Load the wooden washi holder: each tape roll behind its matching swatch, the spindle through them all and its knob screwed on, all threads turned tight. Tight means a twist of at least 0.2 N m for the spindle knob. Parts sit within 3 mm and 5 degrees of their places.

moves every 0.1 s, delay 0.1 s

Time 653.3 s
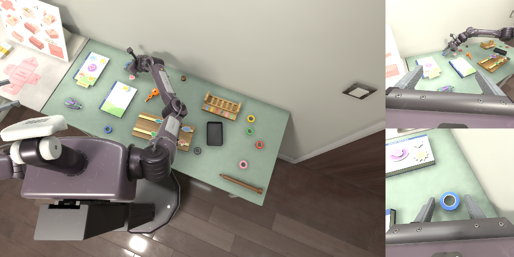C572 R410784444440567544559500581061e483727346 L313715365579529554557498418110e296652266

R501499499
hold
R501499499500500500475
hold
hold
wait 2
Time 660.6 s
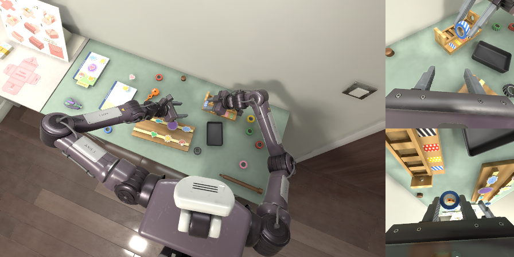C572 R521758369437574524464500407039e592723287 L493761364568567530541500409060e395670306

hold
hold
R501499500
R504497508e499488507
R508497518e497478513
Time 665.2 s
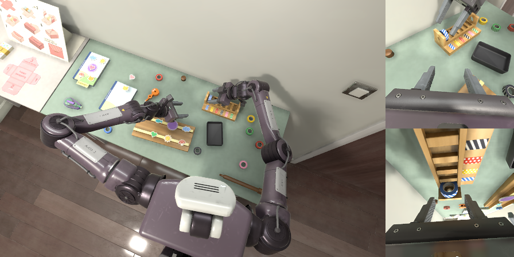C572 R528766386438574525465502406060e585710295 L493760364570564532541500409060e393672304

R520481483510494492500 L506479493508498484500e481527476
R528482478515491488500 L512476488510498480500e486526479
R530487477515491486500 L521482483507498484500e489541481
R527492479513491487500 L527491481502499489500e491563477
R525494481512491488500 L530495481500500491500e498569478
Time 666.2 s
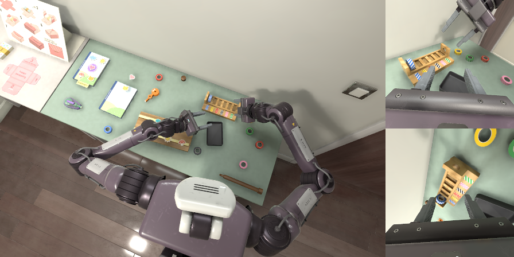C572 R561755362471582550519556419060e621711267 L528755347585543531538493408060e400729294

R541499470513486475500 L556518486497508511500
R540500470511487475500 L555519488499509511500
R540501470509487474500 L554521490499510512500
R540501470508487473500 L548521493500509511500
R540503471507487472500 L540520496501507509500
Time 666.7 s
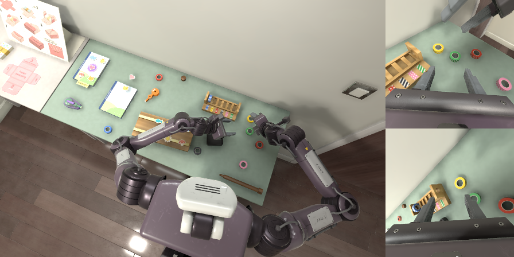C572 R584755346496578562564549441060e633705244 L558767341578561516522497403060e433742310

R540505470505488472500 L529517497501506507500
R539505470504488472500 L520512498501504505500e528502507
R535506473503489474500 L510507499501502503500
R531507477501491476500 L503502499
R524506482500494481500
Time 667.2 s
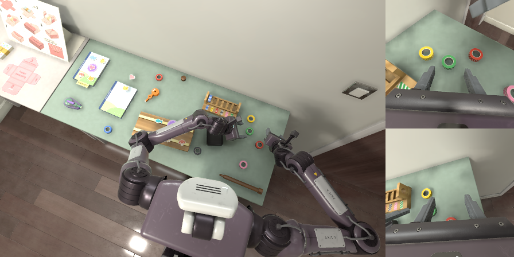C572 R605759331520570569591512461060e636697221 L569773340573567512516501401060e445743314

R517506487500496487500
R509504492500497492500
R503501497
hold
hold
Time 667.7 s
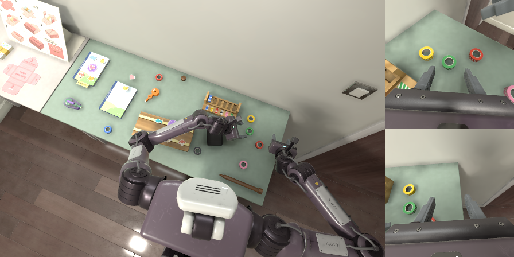C572 R610761327526567570594500465060e635695216 L569773341573567512516500401060e445743314

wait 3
R498499501 L498500500
R497499502
L498500500
L498499500
hold
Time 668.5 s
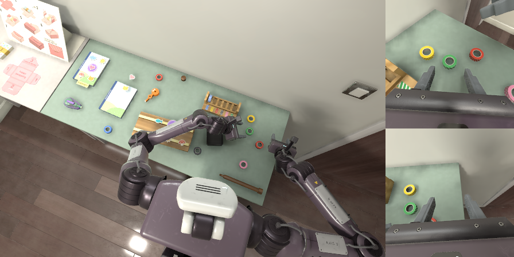C572 R610761328526567570594500465060e635696216 L568773341573567512516500401060e445743314

L500499499
L506503500
L514508502
L520512504
L522513503
L516512502
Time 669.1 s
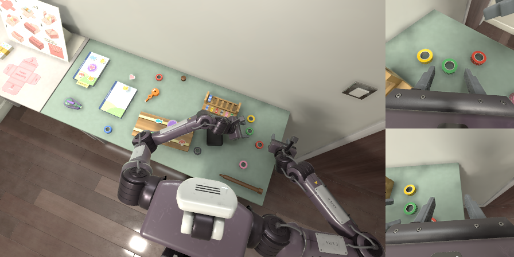C572 R610761328526567569593500465060e635696216 L575777342573567512516500401060e453743315

L509510501
L503509501
L500509499
L498507499
hold
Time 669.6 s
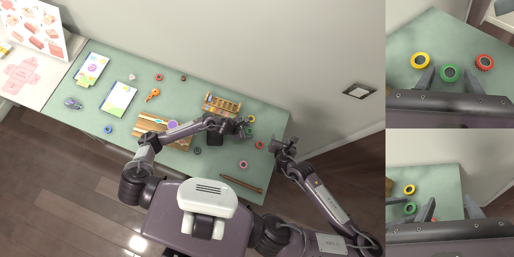C572 R609761328526567570594500465060e635696216 L579783343573567512516500401060e455744314

hold
L499499499500500499476
hold
hold
hold
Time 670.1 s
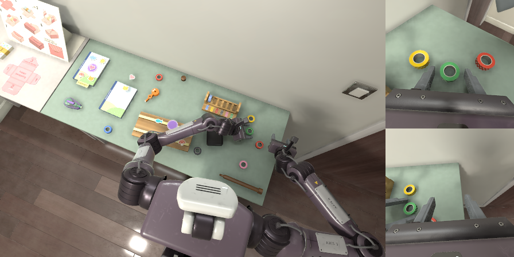C572 R610761328526567570594500465060e635696216 L579784343574566512516500401049e454744314

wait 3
L499499499500500500496
hold
hold
L499499500
hold
hold
R490494495500496500500 L499487500498499500500
R480492489500493500500 L498475501496497501500
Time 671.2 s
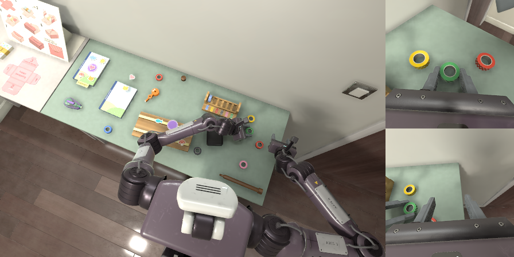C572 R608760327524567570594500467060e635695216 L579782343574567512517499401040e455744314

R470499483500489500500 L495467504491491501500e510496503
R463510481500486500500 L493466507484485502500
R466521483501488500500 L492470510480481502500
R474528487501491500500 L492476512478478502500
R484526492500494500500 L491482513477478503500
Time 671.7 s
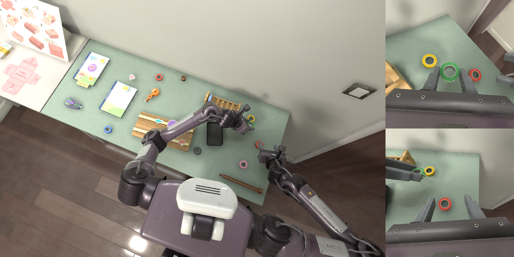C572 R592768319510567574599500487060e635694211 L576765348568572511544472415040e462741316

R491519495500496500500 L491485512477478503500
R495510497 L491487512478478502500e516488509
L491489511478478502500e508480517
L491490511477478502500e502474522
L490492512477478503500e500472522
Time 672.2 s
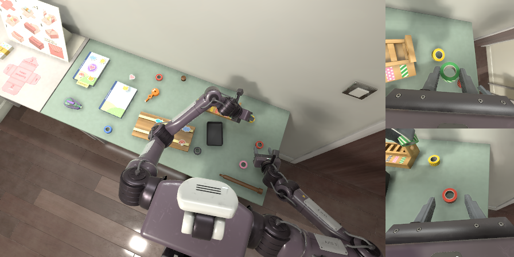C572 R590773317507567574600501490060e634697212 L572759354561579505573446458040e467733323

L490494512477478503500e498472519
L491494511477478502500e497472517
L491495511477478502500e497474515
L490497512477478502500e498475514
L491498512478478503500e498476511
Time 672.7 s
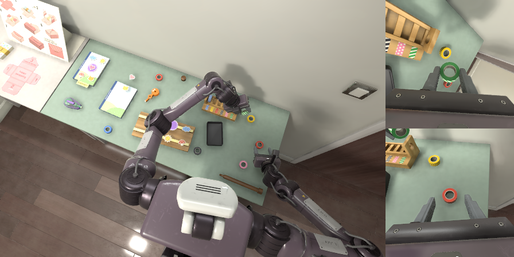C572 R590773317507567574599501490060e634697212 L568757361557582494582445517040e465719332

L491498511478478503500e499478509
L491499511477478502500e499479508
L490501512477478502500e499480507
L490502512478478502500e500484505
L491504511478478502500e501486504
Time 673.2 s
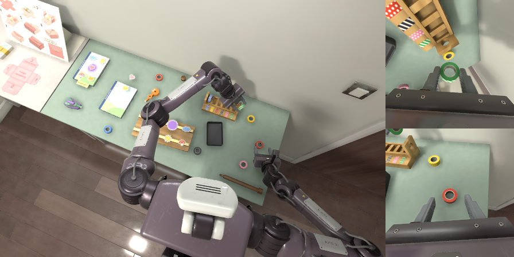C572 R590773318507567574599501490060e634696212 L563758368558580483565467568040e464708336

L491507511478478502500e502487504
L491509511479479502500e505493502
L492515508483483502500e508501500
L495523505488488501500
L497526502494493501500
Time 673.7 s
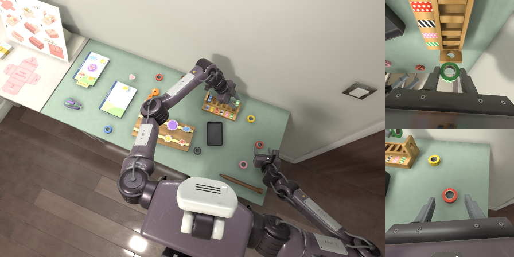C572 R590773318507567574599501490060e634696212 L560765374562575476537498593040e465707336

L498523499498498500500
L499513498
L498504499
hold
hold
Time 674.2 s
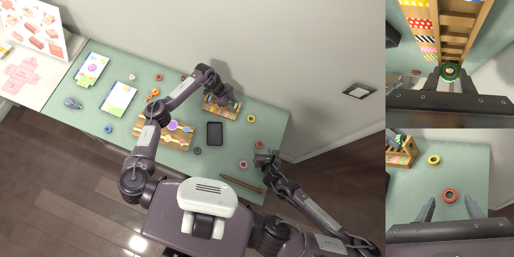C572 R590773318507567574599501490060e634696212 L559772374563574476536500593040e467709335

hold
hold
L499499498
hold
L499498498
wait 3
R499508508 L498501499
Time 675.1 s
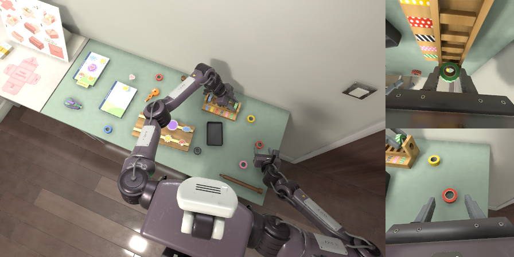C572 R590773318507567574599501490060e634696212 L560772374563574476536500593040e467709336

R499516517500500499500 L498503499
R500517518 L499505499
R500515513e500512517 L499506499
R499513505 L498505498500500500500
R499510501 L498504498
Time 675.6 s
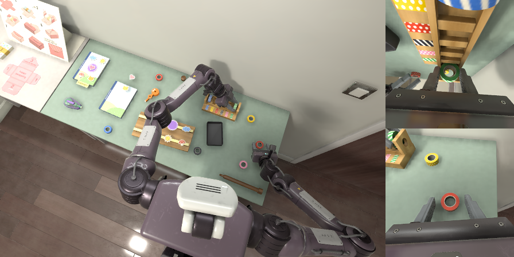C572 R590782325508567574600500490060e634704220 L560775374562574476536500593040e468710335

R499507498
L499500498
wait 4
L498500498
hold
hold
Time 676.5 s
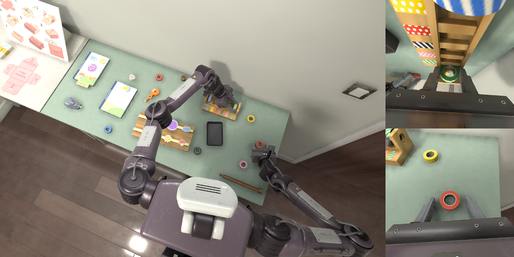C572 R590784325508567574600500490060e634705220 L560775374563574476536500593040e468710335

R499499500500500500476 L498501498500500500513
hold
hold
hold
hold
hold
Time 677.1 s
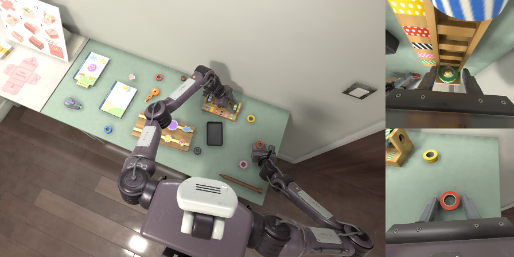C572 R590784325507567574599500490040e634705220 L559776374563574476536500593053e467711335

hold
hold
R499499499500500500496
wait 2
L499491498500500500508
L499483498
L499478499
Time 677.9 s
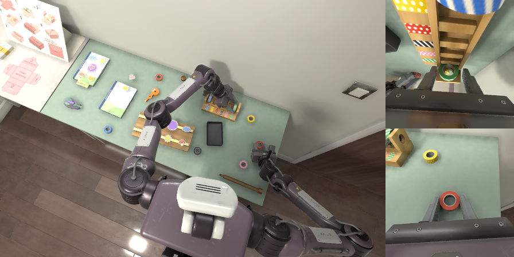C572 R590784325507567574600500490040e634705220 L559772374562574476536500593053e466710335

L498479499
L496479498503502499500
R499498499 L494478497508505498500
R497488501500501501500 L489481495514509497500
R495476504500502504500 L485484493519513496500
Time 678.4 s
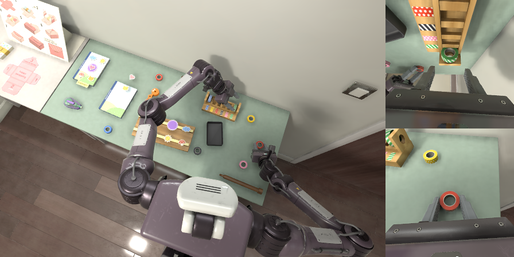C572 R590782325507567574599501489040e634704220 L557761373563575481543488590061e458708337

R489467511498505511500 L482487492523515495500
R482463517496508519500 L482488492525516495500
R479467522494511524500 L481492492526517497500
R477474525493513527500 L481494492526517498500
R476480526491515528500 L482495492526517499500
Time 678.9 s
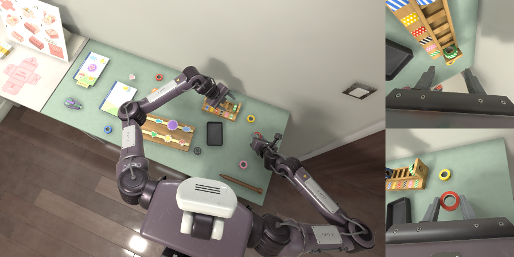C572 R581765335494572569590534472040e635704229 L548756369564577497564448557061e438709335

R475484526490515528500 L482496492526517500500
R475487526489515527500 L481497492527517501500
R475490526488515526500 L481498491526517502500
R475491526487516525500 L481499491526517504500
R475493526486516524500e485505539 L482500492526517505500
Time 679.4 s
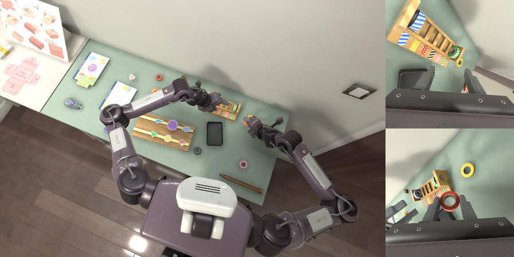C572 R568758350473578557551561440040e630709250 L538755365564576515576435503061e423706330

R476495526484516523500 L482500492526517505500
R476497526483516523500 L482501492526517506500
R475499526483516522500 L482502492526516508500
R476499526482516520500 L482504492526516509500e481494489
R476501525480516520500 L482505492525516509500e482493488
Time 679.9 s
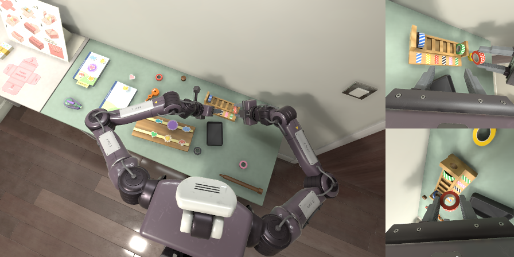C572 R554757366455579542504548413040e618712271 L528756361561572532576458450061e411703323

R476503526479516519500 L482505492525515510500
R477507526479516517500 L484506492522513510500
R478511525479515516500 L487507493519511509500
R482517520482512512500 L491506495515509507500
R488524513487509508500 L493505496510506506500
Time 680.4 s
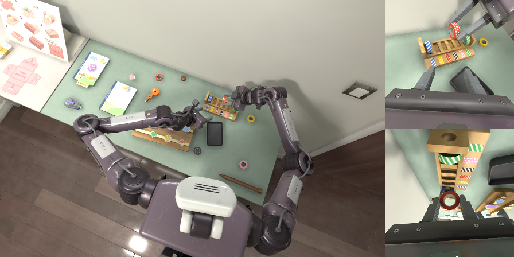C572 R541762379439575526469507405040e598710289 L520760358558567546565495424061e403702317

R495526506494505504500 L497502498505503503500
R500524501
R502514498
R502504498500500500500
R501500498
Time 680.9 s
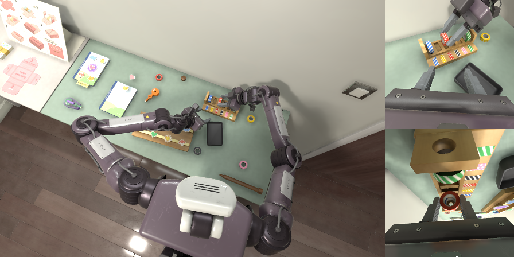C572 R540772382438574524464500407040e592712291 L519761357558567547563500422061e403702316

hold
hold
hold
R501498497
R502498497 L502499499
R502499497
